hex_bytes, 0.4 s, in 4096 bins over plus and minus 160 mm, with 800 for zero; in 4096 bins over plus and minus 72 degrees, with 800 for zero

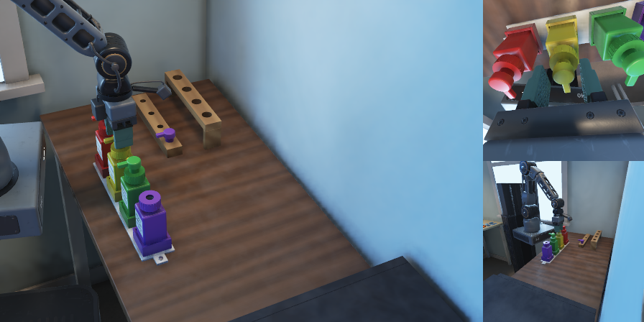R -222 805 1100, 1 100 0, 46 0 -89, 44. Base. Camera 1728, 3 62 79, 100 -5 0

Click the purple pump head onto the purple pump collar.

95871069E8008008007E2800800800
